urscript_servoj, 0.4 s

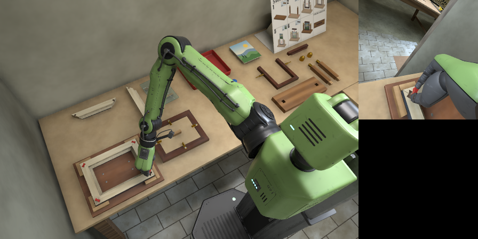R joints -51 114 116 4 72, 385 -301 887, 0 0 -100, 63 77 0, 4, tips 15 34 124, 16 61 125, 6 45 64, -10 42 57. Torso joints 707. Base. Camera 437 134 1922, -21 -50 -84, -92 38 1
servoj([-0.8952, 1.9818, 2.0283, 0.0744, 1.2636])
rq_move(244)
set_thumb([0.015, 0.034, 0.124])
set_index([0.016, 0.061, 0.125])
set_middle([0.006, 0.045, 0.064])
set_ring([-0.010, 0.042, 0.057])
set_torso([0.707])
set_base([0.000, 0.000, 0.0000])

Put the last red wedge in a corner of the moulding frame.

servoj([-0.8952, 1.9824, 2.0337, 0.0739, 1.2579])
rq_move(255)
set_thumb([0.016, 0.042, 0.122])
set_index([0.016, 0.055, 0.124])
set_base([0.000, 0.000, -0.0004])
